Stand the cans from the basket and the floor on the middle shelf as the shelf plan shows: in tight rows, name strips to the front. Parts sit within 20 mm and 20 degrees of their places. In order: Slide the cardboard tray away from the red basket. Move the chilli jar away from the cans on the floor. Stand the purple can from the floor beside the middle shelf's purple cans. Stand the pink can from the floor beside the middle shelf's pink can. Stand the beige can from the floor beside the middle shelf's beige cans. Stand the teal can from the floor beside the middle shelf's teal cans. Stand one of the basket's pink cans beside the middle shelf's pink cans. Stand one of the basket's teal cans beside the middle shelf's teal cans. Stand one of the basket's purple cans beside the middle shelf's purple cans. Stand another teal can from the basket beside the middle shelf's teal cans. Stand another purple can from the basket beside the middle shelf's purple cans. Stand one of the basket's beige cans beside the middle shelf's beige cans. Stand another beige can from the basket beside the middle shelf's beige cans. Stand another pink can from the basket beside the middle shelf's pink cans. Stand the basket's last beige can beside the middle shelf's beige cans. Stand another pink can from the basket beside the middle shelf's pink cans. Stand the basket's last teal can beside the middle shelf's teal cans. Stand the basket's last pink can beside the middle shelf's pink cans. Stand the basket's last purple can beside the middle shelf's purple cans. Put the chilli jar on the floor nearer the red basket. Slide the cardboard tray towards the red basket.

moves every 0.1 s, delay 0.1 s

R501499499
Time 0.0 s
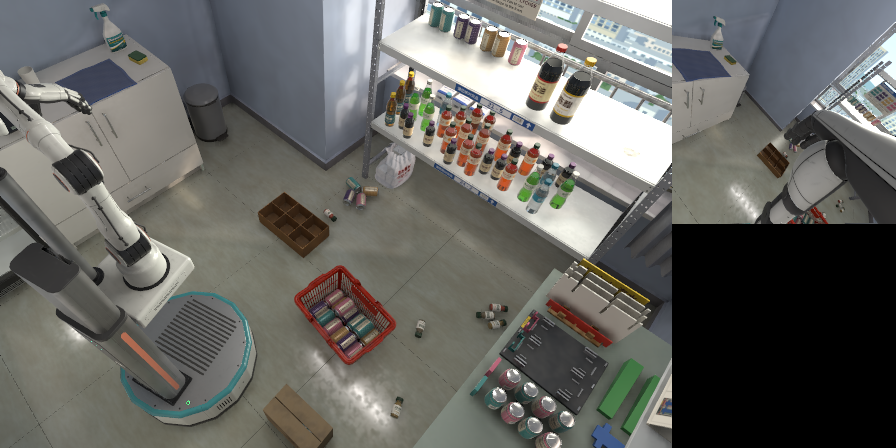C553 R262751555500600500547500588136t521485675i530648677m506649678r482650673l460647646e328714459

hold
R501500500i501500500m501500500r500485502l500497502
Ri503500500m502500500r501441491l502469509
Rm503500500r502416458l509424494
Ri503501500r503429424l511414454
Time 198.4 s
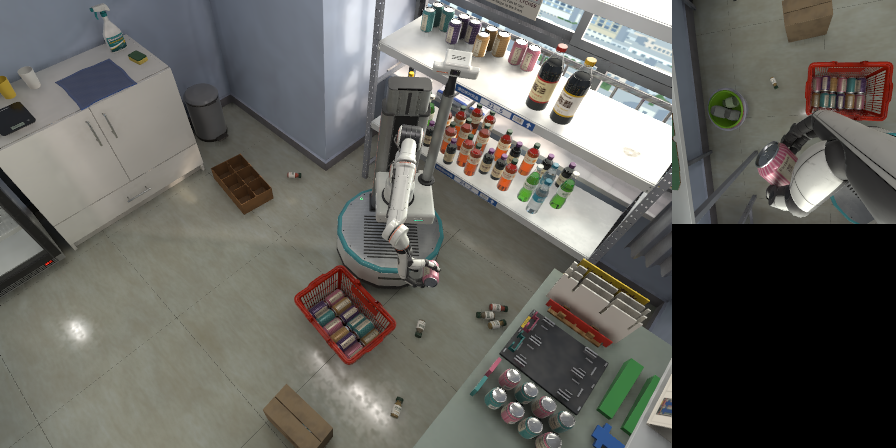C553 R605883476590544497457586473058t521526676i534605678m509607678r486561580l469560573e581799589

R523461505489493494500
R523460508488493495500
R522460509488492495500
R520462510489493495500
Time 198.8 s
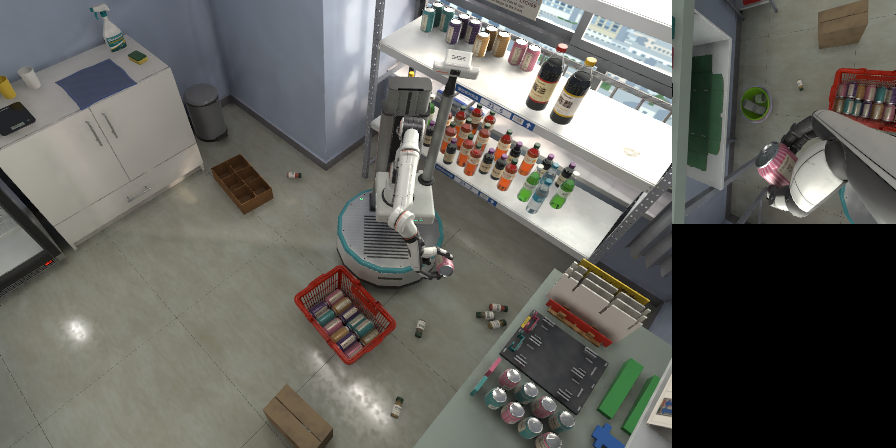C553 R616865479593537501467582453058t521526676i534605678m509607678r486561580l469560573e583796599

R518465511489494495500
R514472510491495496500
R509482507495496498500
R504491504498498499500
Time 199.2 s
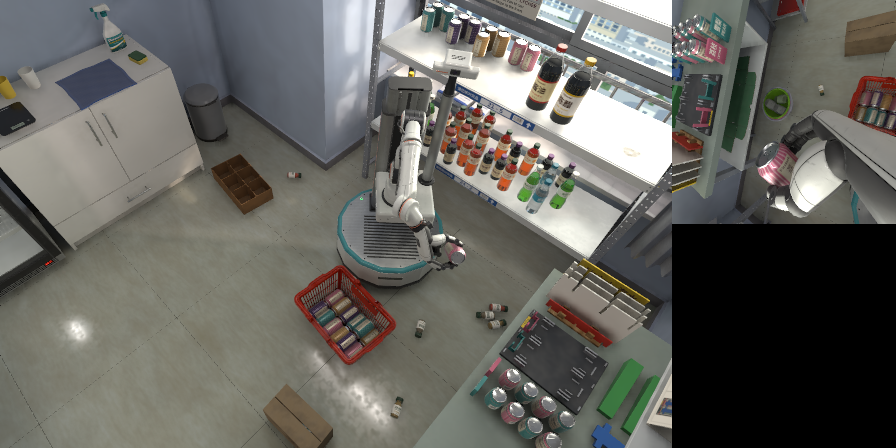C553 R623854483594533503475576440058t521526676i534605678m509607678r486561580l469560573e584795606

R501496502
R500499501500500499500
hold
R499499500
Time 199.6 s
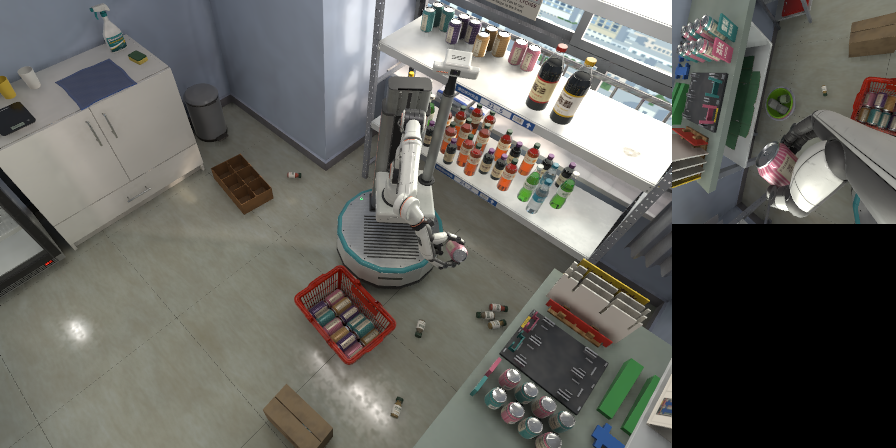C553 R623853483594533503476576440058t521526676i534605678m509607678r486561580l469560573e584795606

hold
B497499504
B493496513
B488492522
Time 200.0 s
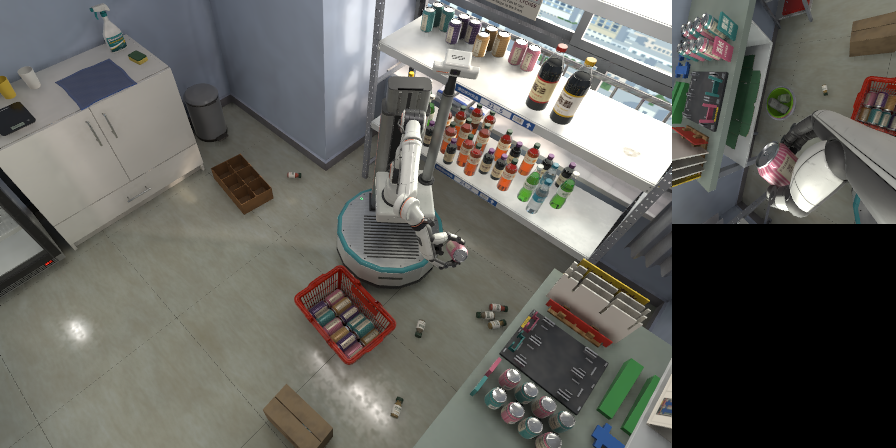C553 R625853485594533505477576439058t521526676i534605678m509607678r486561580l469560573e584795607

B483489531
B478486540
B474483548
B471480554
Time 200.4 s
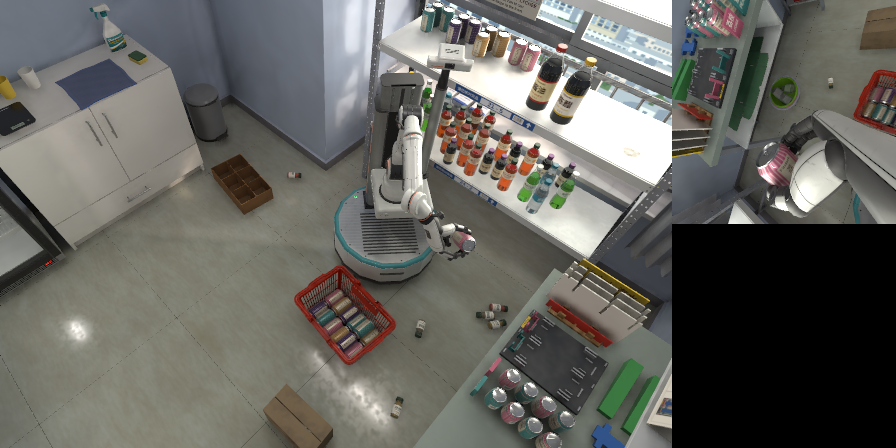C553 R636853500593533516484576437058t521526676i534605678m509607678r486561580l469560573e581795617

B467478561
B464476566
B462474572
B461472575
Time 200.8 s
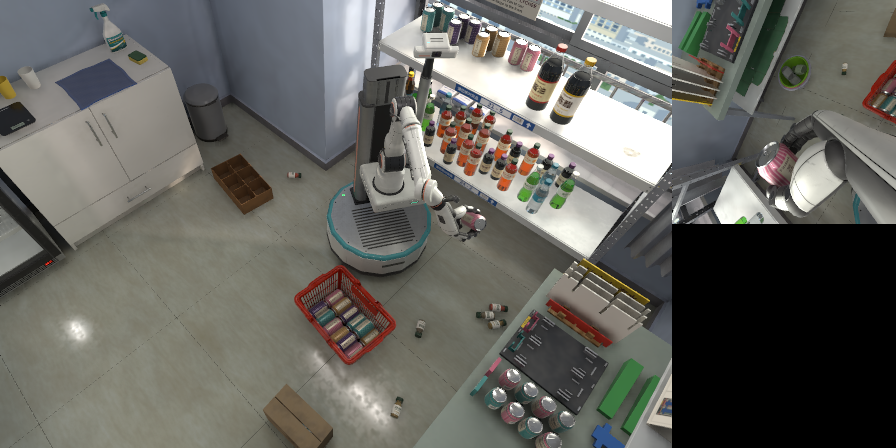C553 R651853528588533535497576435058t521526676i534605678m509607678r486561580l469560573e574795631

B459471578
B457470580
Rt504531493 B457470581
B458470581
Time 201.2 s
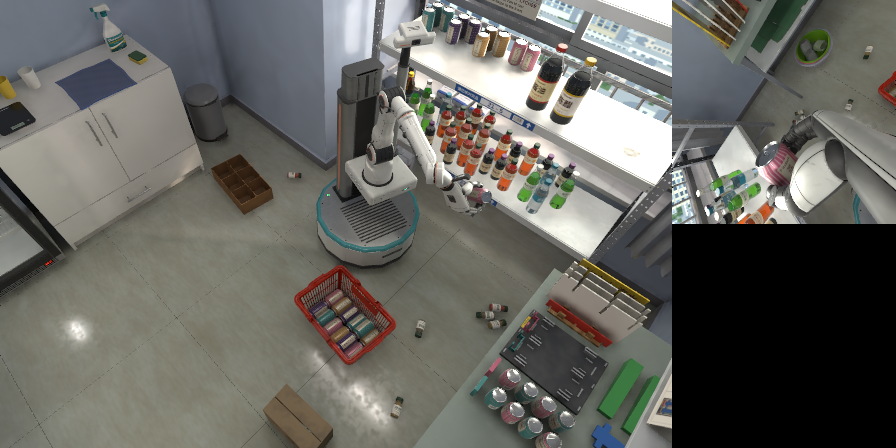C553 R662853566577533555513576437058t521526676i534605678m509607678r486561580l469560573e562795647

B459471578
B460472575
B462474571
B464476567
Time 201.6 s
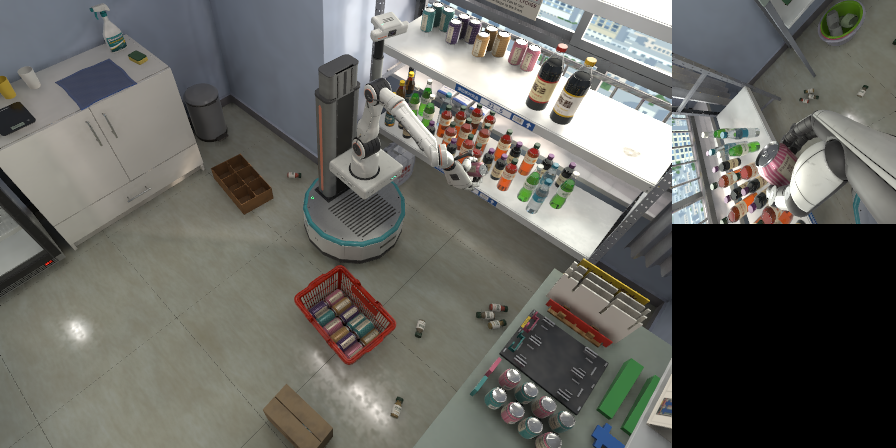C553 R663853602562533571527576441058t521526676i534605678m509607678r486561580l469560573e547795658

B468478561
B471480555
B475483547
B478486540
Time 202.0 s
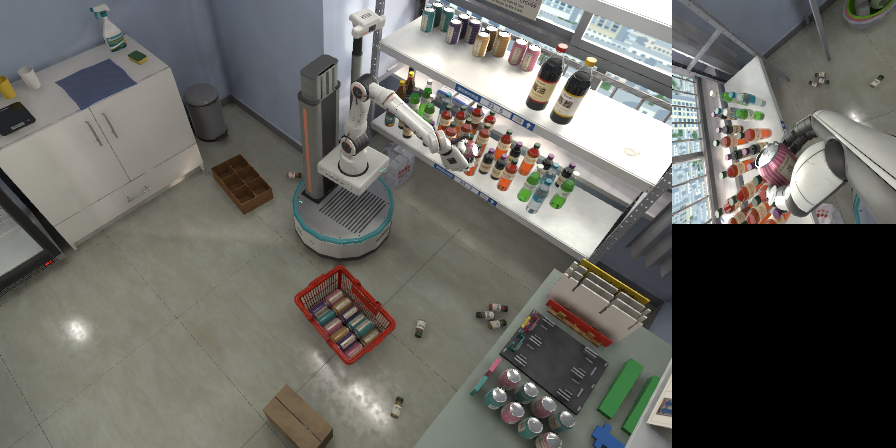C553 R658853629549533581537576447058t521526676i534605678m509607678r486561580l469560573e534795664

B483490531
B488493522
B493495513
hold
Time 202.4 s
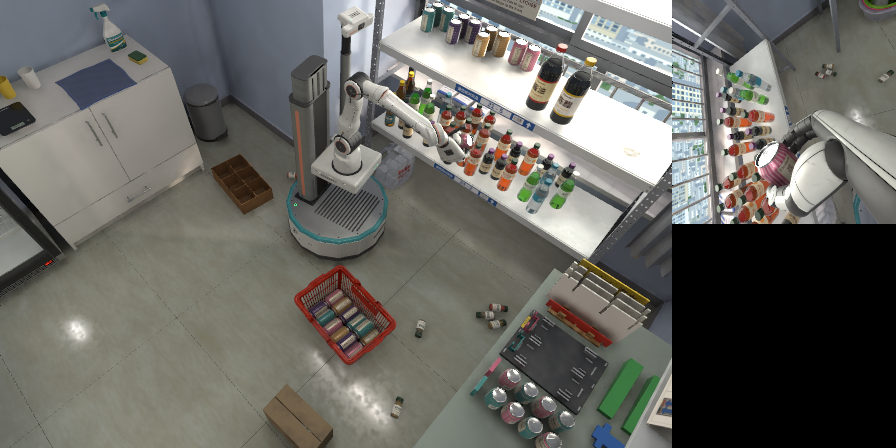C553 R655853640544533584541576449058t521526676i534605678m509607678r486561580l469560573e528795666

hold
hold
hold
R501493500500499498500
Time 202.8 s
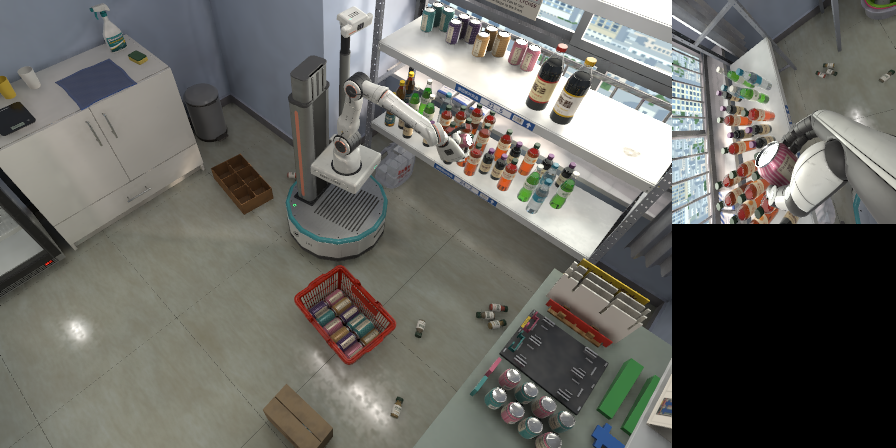C553 R655853640543533584541576450058t521526676i534605678m509607678r486561580l469560573e528795666

R503488501499499497500
R505481502498498495500
R506476502498497493500
R506473501498497492500
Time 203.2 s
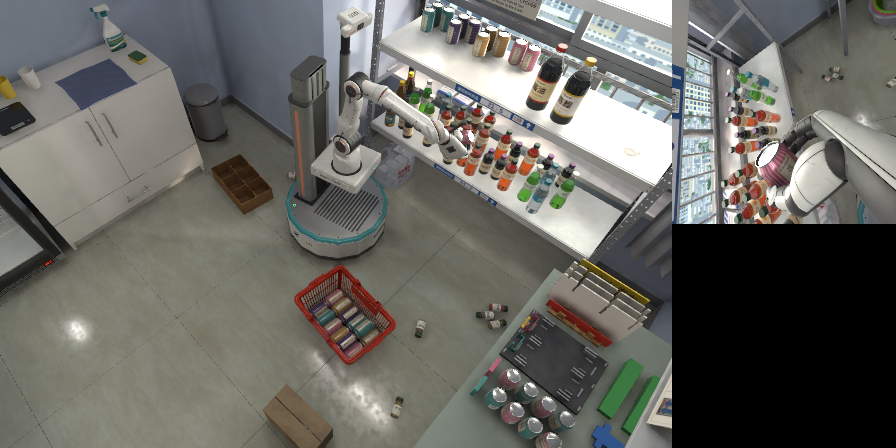C553 R657846640543531585548572449058t521526676i534605678m509607678r486561580l469560573e528795666

R505473502498497492500
R505471502498497491500t505531493i498483496
R505470502498497491500
R503470502497497491500
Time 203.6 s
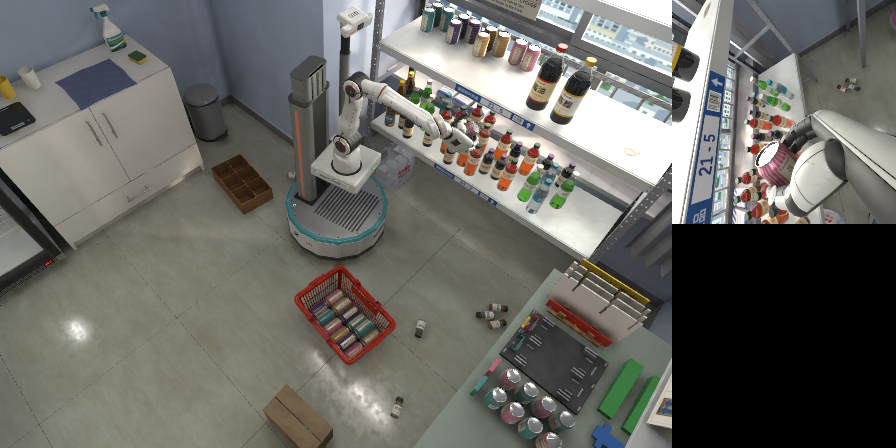C553 R660833641543529586559563449058t522526676i533605678m508607678r486561580l469560573e528795667

R502470502497497491500
R502469502498497491500
R502468502498497491500
R500469503497497491500
